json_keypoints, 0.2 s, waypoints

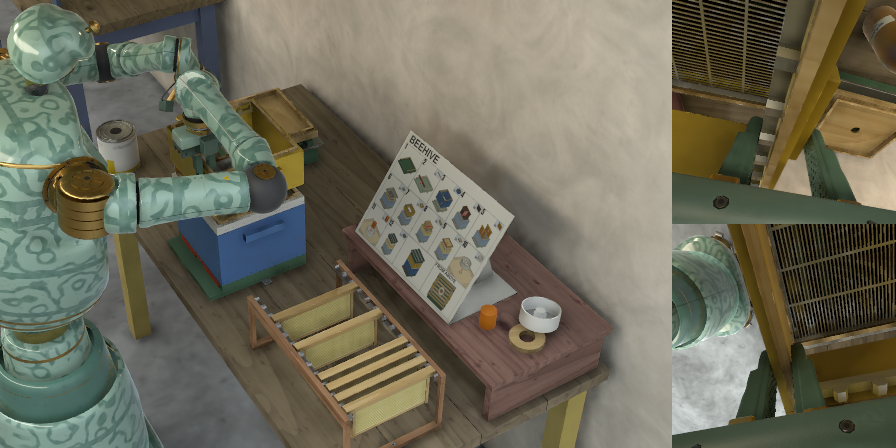R 394 -36 312, 0 0 -100, 100 0 0, 14. L 510 139 313, 42 3 -91, -1 100 3, 38. Base. Camera -294 -1726 1664, 39 66 -64, 86 -51 0
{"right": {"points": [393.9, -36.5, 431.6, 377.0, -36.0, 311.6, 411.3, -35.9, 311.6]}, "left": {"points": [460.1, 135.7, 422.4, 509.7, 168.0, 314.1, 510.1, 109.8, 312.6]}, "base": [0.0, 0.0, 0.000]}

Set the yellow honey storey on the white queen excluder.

{"right": {"points": [393.2, -36.9, 427.1, 383.8, -35.5, 307.1, 403.9, -35.5, 307.2]}, "left": {"points": [458.1, 137.8, 418.5, 508.6, 164.2, 310.1, 508.9, 115.9, 309.3]}, "base": [0.2, 0.0, 0.000]}
